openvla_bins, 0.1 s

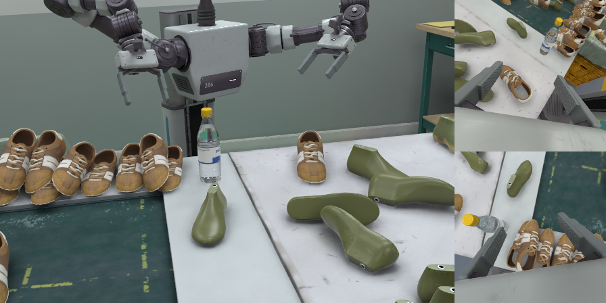R -225 -149 1492, 28 94 -20, -84 14 -53, 104. L 270 -245 1629, -61 75 -25, -60 -23 77, 104. Camera 644, -4 -94 -35

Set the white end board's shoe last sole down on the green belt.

126 133 121 127 137 122 255 128 128 128 128 128 128 255
